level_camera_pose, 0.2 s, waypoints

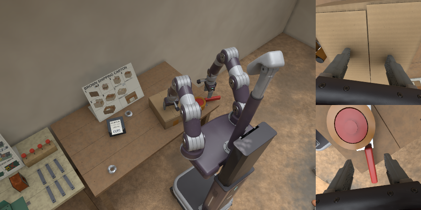R 373 1383 1205, 0 100 0, -21 0 98, 65. L 77 1376 1069, -6 97 22, -97 0 -25, 75. Base. Camera 1494, -1 78 62, 100 1 0
R593846551500600500479500598065 L519844517494597522403500475075 B500500500

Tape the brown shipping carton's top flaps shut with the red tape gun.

R594850552500600500480500598065 L520846517495598521403500474075
